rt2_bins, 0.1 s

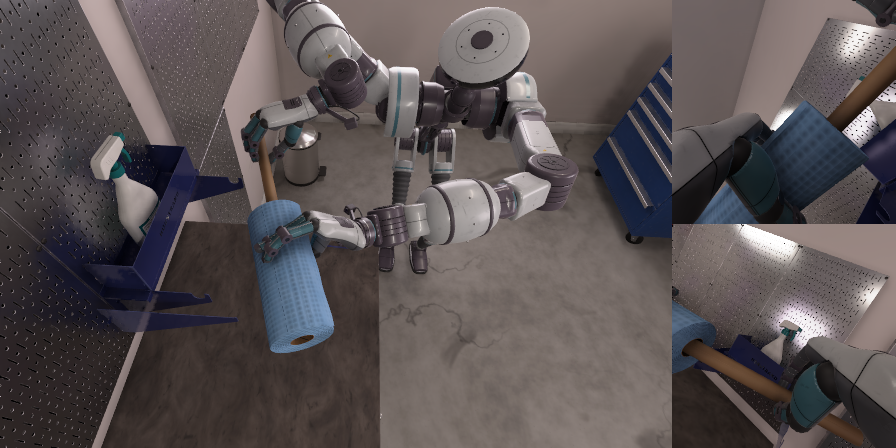R 570 -556 406, 20 -45 -87, 29 -82 49, 19, tips 21 38 153, 29 78 154, 6 78 154. L 849 -476 396, 57 -76 -33, -11 33 -94, 97, tips 21 6 152, 29 -115 158, 6 -107 155. Camera 1223 -352 1033, -59 -3 -81, -6 100 1

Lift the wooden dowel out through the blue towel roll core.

0 139 131 127 128 128 128 247 128 128 128 128 128 128 128 128 128 122 125 128 128 128 128 80 128 128 128 128 128 128 128 128 128
